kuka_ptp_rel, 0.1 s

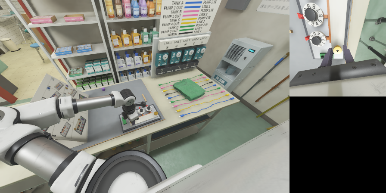R joints -56 105 101 137 88 72 -4, 562 -60 70, 0 1 -100, -97 -25 0, 33. Torso joints 639. Base. Camera 244 -28 630, 64 -24 -73, -36 -93 0

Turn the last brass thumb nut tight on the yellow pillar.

PTP_REL {A1 -0.01, A2 0.19, A3 0.08, A4 -0.08, A5 -0.21, A6 -0.23, A7 -11.59}
